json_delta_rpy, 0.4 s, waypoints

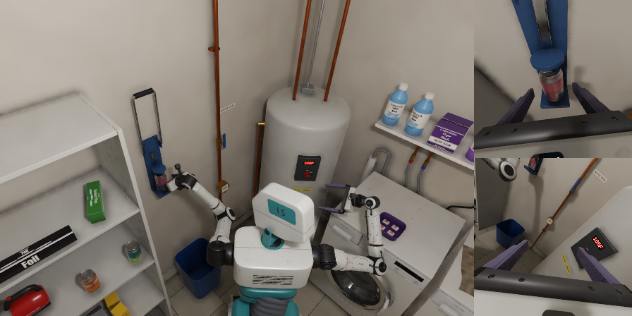R 452 -326 1054, 53 72 -45, 83 -36 42, 128. L 501 564 1088, 54 64 -55, 76 -65 0, 100. Camera -705 155 2290, 76 1 -64, 3 -100 2

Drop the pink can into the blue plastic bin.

{"right": {"position": {"x": 0.2, "y": 0.2, "z": 0.0}}, "left": {"position": {"x": 37.0, "y": 46.0, "z": -38.4}, "rotation": {"roll": -0.2, "pitch": 0.1, "yaw": 0.0}}}
